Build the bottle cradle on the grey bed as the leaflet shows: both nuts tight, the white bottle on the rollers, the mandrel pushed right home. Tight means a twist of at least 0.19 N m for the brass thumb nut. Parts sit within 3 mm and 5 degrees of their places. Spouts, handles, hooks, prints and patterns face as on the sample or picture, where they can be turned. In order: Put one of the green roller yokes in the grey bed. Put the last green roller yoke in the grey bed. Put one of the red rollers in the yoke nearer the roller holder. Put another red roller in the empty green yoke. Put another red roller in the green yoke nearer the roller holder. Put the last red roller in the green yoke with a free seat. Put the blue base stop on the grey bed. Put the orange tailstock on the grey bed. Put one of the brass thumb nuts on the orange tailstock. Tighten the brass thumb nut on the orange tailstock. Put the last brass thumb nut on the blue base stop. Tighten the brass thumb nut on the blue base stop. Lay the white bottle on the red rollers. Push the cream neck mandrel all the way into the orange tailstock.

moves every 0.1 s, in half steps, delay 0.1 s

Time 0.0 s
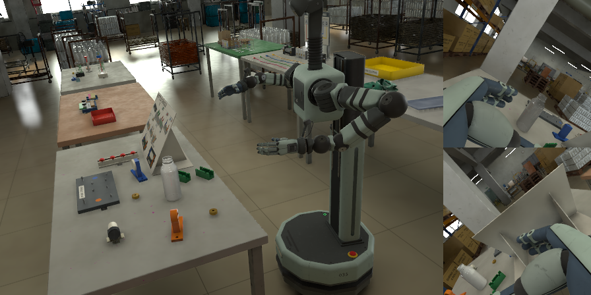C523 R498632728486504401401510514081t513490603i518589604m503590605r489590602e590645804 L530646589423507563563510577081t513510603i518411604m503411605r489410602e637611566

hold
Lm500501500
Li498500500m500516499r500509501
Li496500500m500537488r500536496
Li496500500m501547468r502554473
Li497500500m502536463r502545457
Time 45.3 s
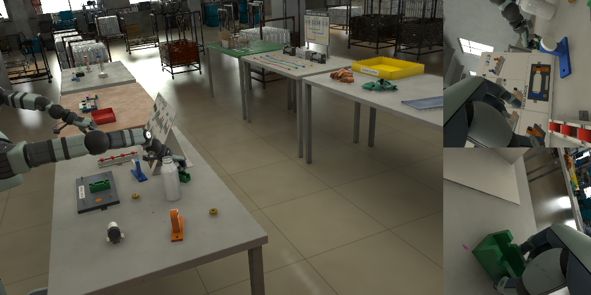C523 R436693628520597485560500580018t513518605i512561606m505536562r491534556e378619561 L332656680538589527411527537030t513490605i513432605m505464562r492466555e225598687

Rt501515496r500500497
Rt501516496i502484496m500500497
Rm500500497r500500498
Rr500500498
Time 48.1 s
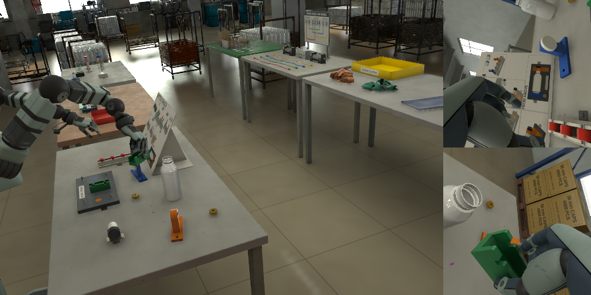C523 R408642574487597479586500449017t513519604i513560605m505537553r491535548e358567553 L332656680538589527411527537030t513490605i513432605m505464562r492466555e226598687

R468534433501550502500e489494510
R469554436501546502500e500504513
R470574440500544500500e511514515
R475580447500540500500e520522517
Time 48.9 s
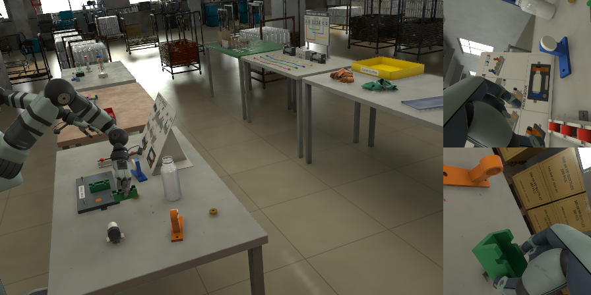C523 R396667551477597490539500408017t514519604i512560605m505537553r491536547e361570554 L332656680538589527411527537030t513490605i513432605m505464562r492466555e226598687

R496508493
hold
hold
hold
B500502500
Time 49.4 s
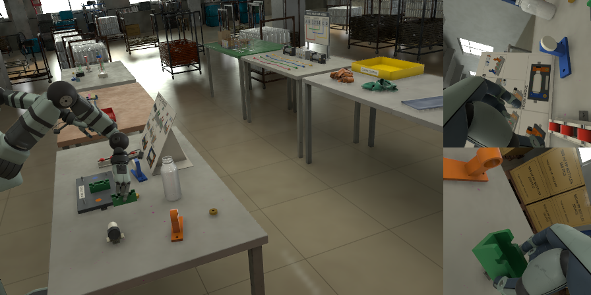C523 R395669550476597491536500407017t514519604i512560605m505537553r491536547e363572553 L332656680538589527411527537030t513490605i513432605m505464562r492466555e226598687

Rt500516496 B499509500
B498518500
B497528500
B496537499
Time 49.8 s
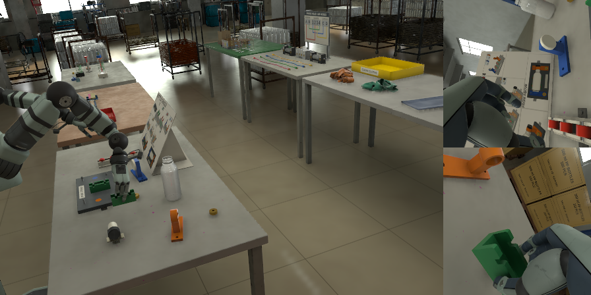C523 R393670552476597491536501407017t513519604i512560605m505537553r491536547e360572556 L330656682537589527411526537030t513490605i513432605m505464562r492466555e223598689

B495545499
B494551499
B494556500
L497498499 B494560499
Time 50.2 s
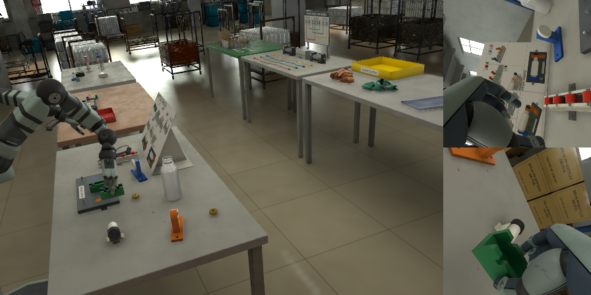C523 R378669565476597491536500407017t513519604i512560605m505537553r491536547e345572569 L316656696538589527411527537030t513490605i513432605m505464562r492466555e209598702

B493563499
B493565499
B493565500
B493563500
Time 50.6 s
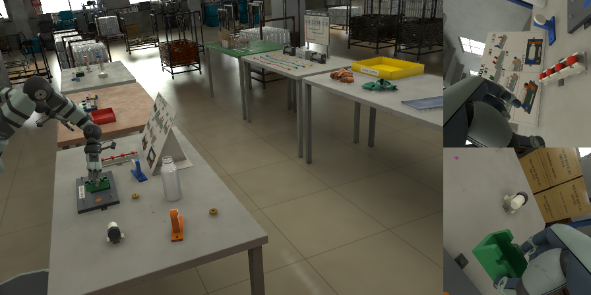C523 R358669584476597491536500407017t513519604i512560605m505537553r491536547e325572588 L295656715538589527411527538030t513490605i513432605m505464562r492466555e189598721

B493560499
B494556499
B495550499
Rt499516496 B496543499
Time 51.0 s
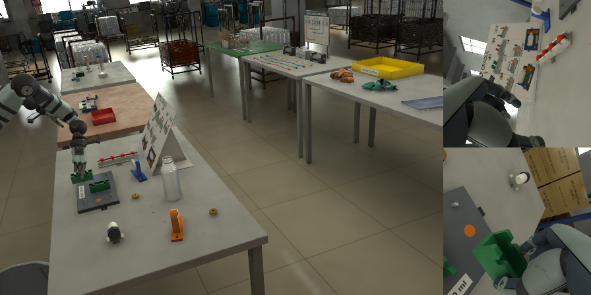C523 R337669602476597491536500407017t513519604i512560605m505537553r491536547e305572606 L275656733538589526411527538030t513490605i513432605m505464562r492466555e169598740

B496535500
B497527500
B498518500
B499509500
